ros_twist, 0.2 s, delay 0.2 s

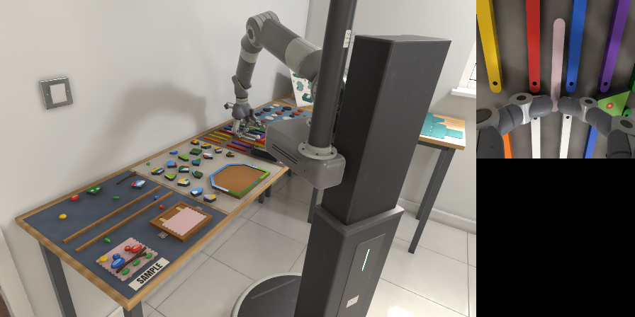R 732 -85 807, 4 -9 -100, 48 -87 10, 5, tips 0 -16 158, 30 125 157, 0 12 161, -30 125 156. Base. Camera -552 645 1414, 78 -43 -45, -46 -88 4

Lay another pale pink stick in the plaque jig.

twist: {linear: {x: 0.000, y: -0.001, z: 0.015}, angular: {x: 0.00, y: 0.00, z: 0.00}}
gripper: {position: 0.001}
thumb: {thumb_x: 0.000, thumb_y: 0.007, thumb_z: -0.002}
index: {index_x: 0.000, index_y: -0.017, index_z: 0.017}
middle: {middle_x: 0.000, middle_y: -0.007, middle_z: -0.002}
ring: {ring_x: 0.000, ring_y: -0.008, ring_z: 0.005}
cmd_vel: {linear: {x: 0.000, y: 0.000}, angular: {z: 0.00}}
